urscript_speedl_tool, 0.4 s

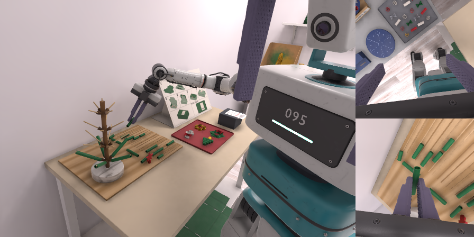R -179 450 884, -45 89 -10, 89 43 -18, 11. L 121 79 196, 0 100 0, -42 0 91, 128. Base. Camera 581, 3 43 90, 100 -8 0

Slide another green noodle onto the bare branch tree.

speedl(in_tool([-0.207, -0.099, -0.079, 0.44, 0.28, -0.98]), a=5) # right
rq_move(255) # right
speedl(in_tool([0.000, 0.000, 0.000, 0.00, 0.00, 0.00]), a=5) # left
rq_move(0) # left
set_base([0.000, 0.000, 0.000])
